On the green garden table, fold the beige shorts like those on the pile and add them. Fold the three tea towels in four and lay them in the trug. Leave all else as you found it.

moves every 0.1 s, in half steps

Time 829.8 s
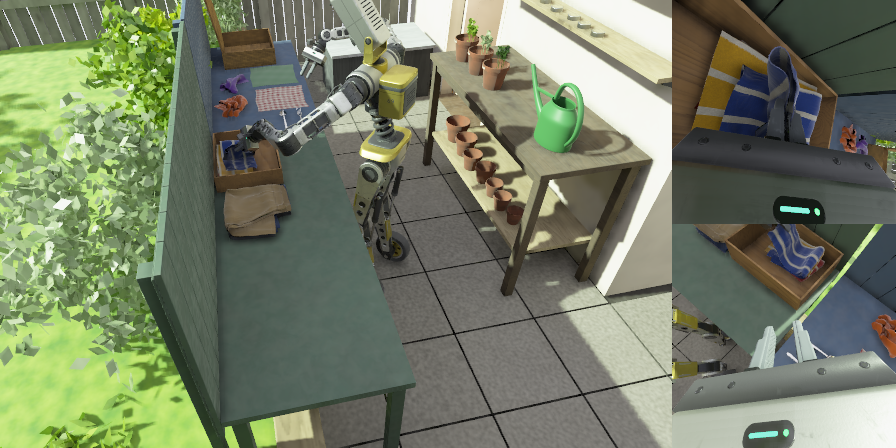C541 R456753807451570448416476548026e553715853 L377800722429565527479443579003e447745645

L502512495
L500510496
L500510496
L500510496503500501500
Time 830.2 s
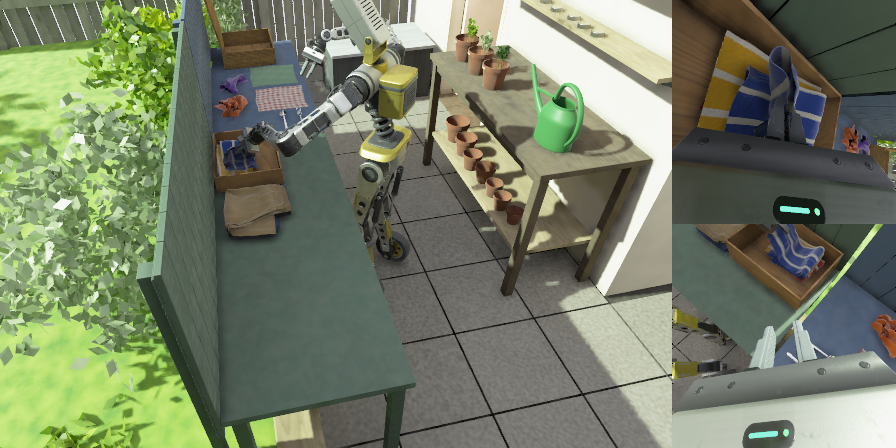C541 R456753807451570448416476548026e553715853 L377802721429564527479443579003e447746645

L502510495
L501510493
L500510496
L500510496
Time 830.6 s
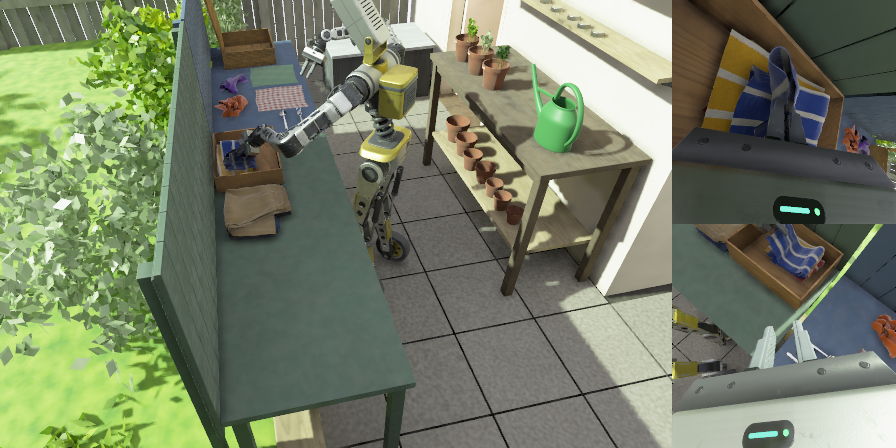C541 R456753807451570448416476548026e553715853 L377805720428564528479442579003e448747644

L502510495502500499500
L502510495503500501500
L500510496
L500510496
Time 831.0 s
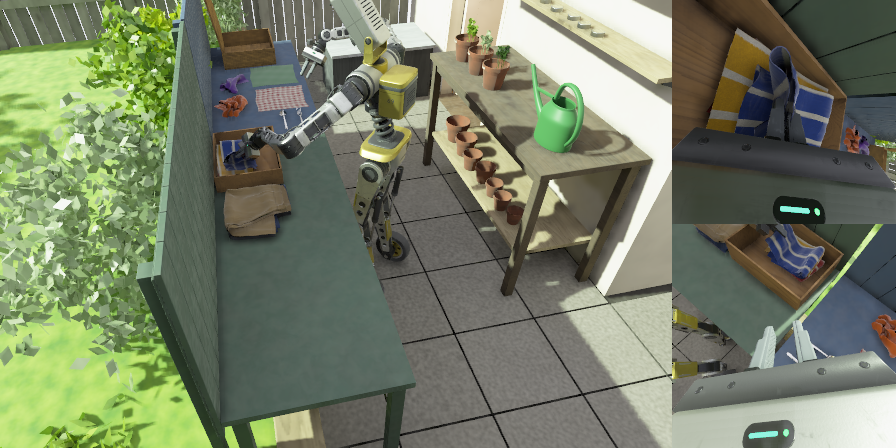C541 R456753807451570448416476548026e553715853 L377807719428563529479441578003e449747643

L500510496502500499500
L502510495503500501500
L502510495
L502510495
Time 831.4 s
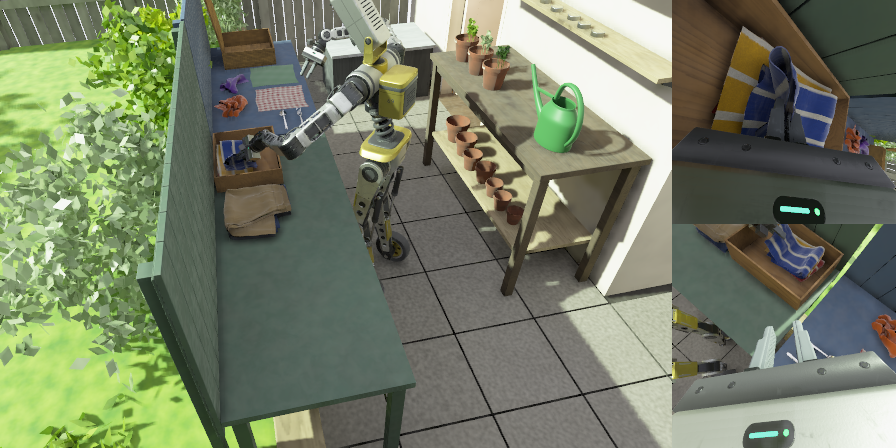C541 R456753807451570448416476548026e553715853 L377809718428563529479440577003e450748643

L500508496502500499500
L500510496503500501500
L501510493503500501500
L502510495
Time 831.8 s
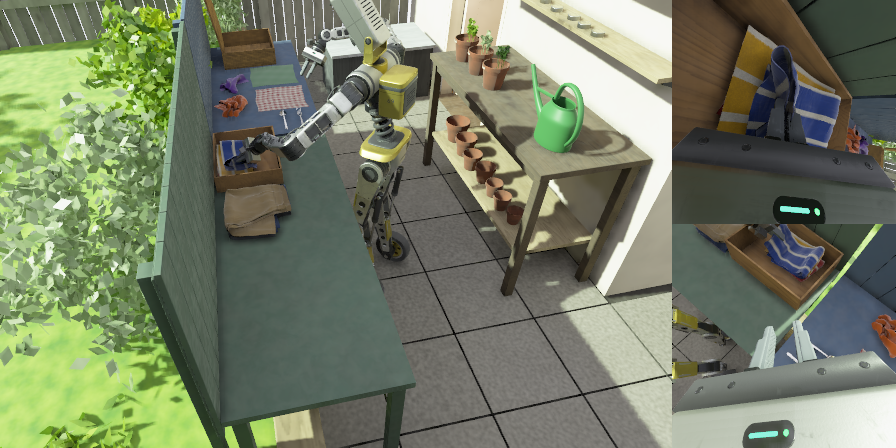C541 R456753807451570448416476548026e553715853 L378811716428562530479439576003e451749642

L501506497
hold
L500502500
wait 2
L499498503500500500512
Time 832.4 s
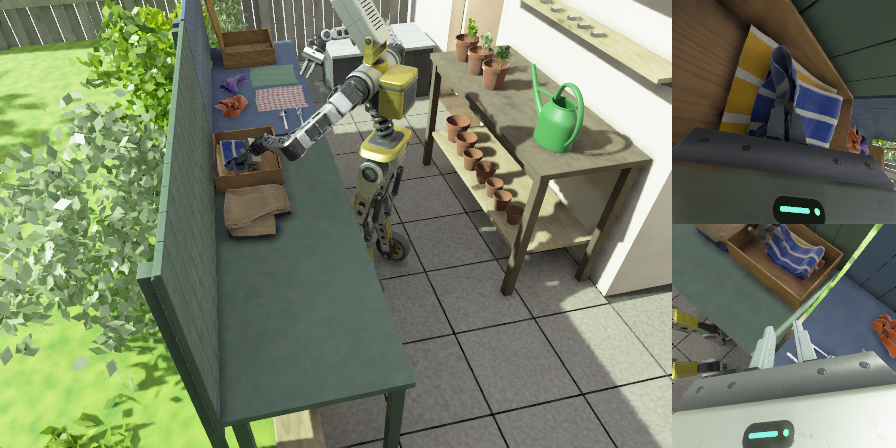C541 R456753807451570448416476548026e553715853 L378812716428562530479439576003e451749642

L498496505503500501523
L497494508
L498496505500500500500e493494504
L499496503
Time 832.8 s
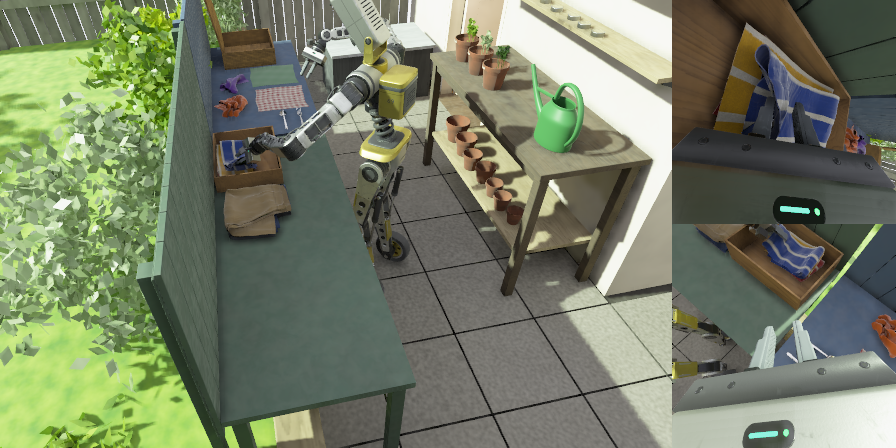C541 R456754807451570448416476548026e553716853 L377811718428562531479438576026e450749643

hold
L503498489497500499500
L507496478492500497500
L508492471485500497500
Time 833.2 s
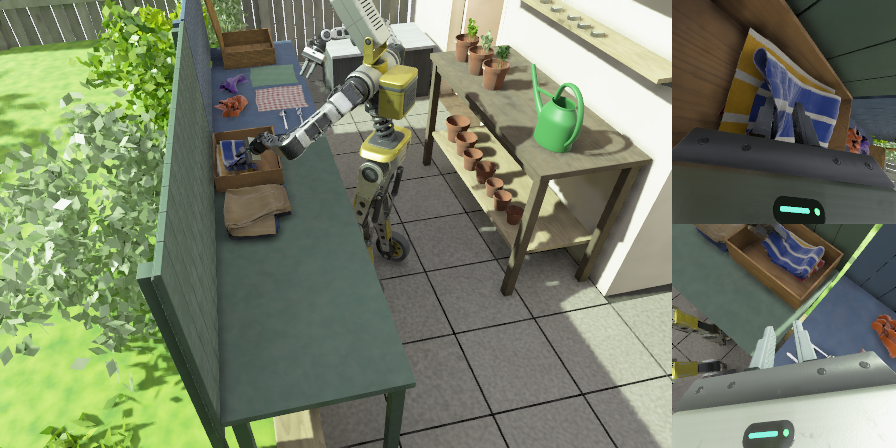C541 R456753807451570448416476548026e553716853 L378810715428563529479440578026e450747641

L507488470479500495500
L508482467478500493500
L507472470478500493500
L505462475479500495500
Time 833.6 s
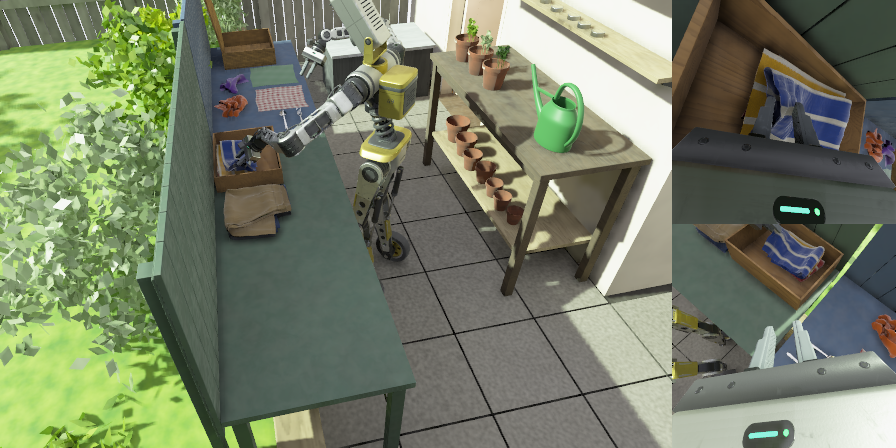C541 R456753807451570448416476548026e553716853 L380806708431570519477454586026e450742639

L506454481482500496500
L504444487487500496500
L502438495492500497500
L499434498
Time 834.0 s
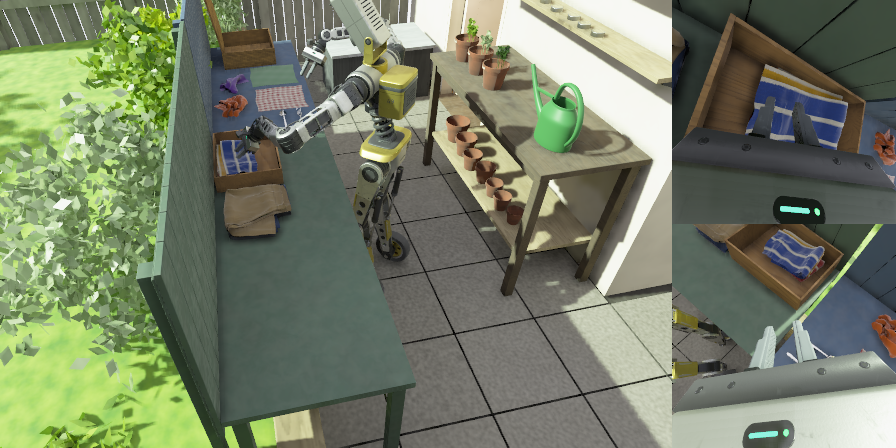C541 R456753807451570448416476548026e553716853 L380795706433573512476464590026e449737637

L500436500
L500460500
L500486500
hold
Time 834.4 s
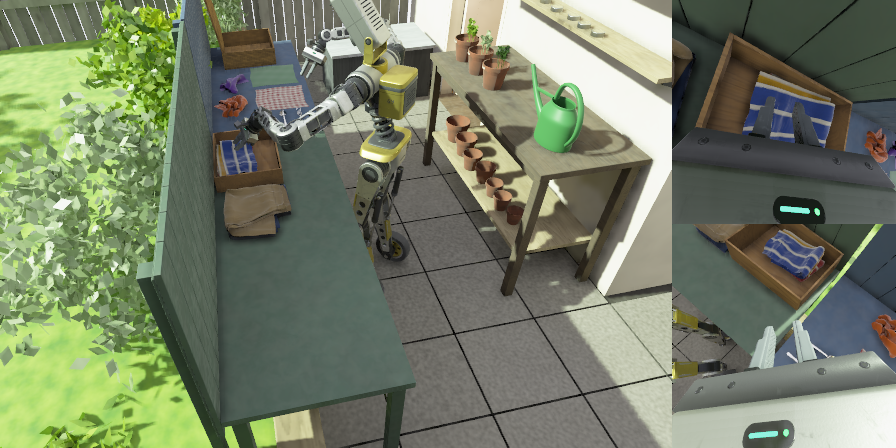C541 R456753807451570448416476548026e553716853 L381786706433574511476464590026e450734636

hold
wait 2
R499500498 L499502503 B500500498
R498500496 L498502505 B500500496
R495500496500498500500 L499500507500502500500 B500500494
